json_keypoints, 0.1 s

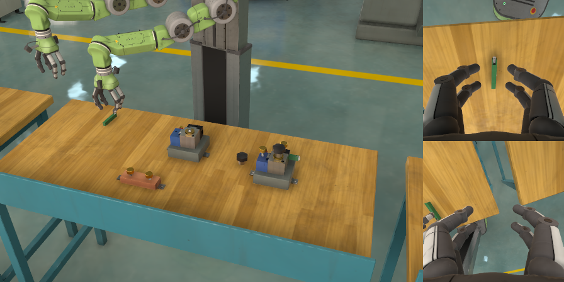R 524 -405 172, 0 0 -100, -9 -100 0, 69, tips 18 -43 146, 18 42 147, -18 42 147, -18 -42 147. L 476 -151 60, 0 0 -100, -17 99 0, 48, tips 19 32 147, 18 -32 147, -18 -32 147, -18 32 147. Base. Camera 1565 1081 991, -68 -46 -57, -55 83 -2
{"right": {"points": [524.6, -405.1, 292.1, 528.1, -361.1, 172.0, 520.5, -449.6, 172.2], "thumb": [17.9, -42.7, 146.4], "index": [18.4, 42.1, 146.8], "middle": [-18.4, 41.8, 146.6], "ring": [-18.4, -41.8, 146.7]}, "left": {"points": [476.0, -150.9, 180.4, 469.9, -118.1, 60.3, 481.3, -184.7, 60.5], "thumb": [18.6, 31.7, 147.0], "index": [18.4, -31.9, 146.6], "middle": [-18.4, -31.6, 146.6], "ring": [-18.4, 31.7, 146.8]}, "base": [0.0, 0.0, 0.000]}

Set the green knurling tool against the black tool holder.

{"right": {"points": [524.6, -405.6, 291.9, 528.2, -361.8, 171.9, 520.6, -449.8, 172.0], "thumb": [17.9, -42.9, 146.7], "index": [18.4, 41.8, 146.8], "middle": [-18.4, 41.1, 146.5], "ring": [-18.4, -42.1, 146.7]}, "left": {"points": [476.0, -151.0, 178.9, 470.1, -119.3, 58.8, 481.0, -183.7, 59.0], "thumb": [18.6, 28.7, 147.0], "index": [18.4, -29.6, 146.7], "middle": [-18.4, -29.2, 146.6], "ring": [-18.4, 29.4, 146.8]}, "base": [-0.1, -0.1, 0.000]}
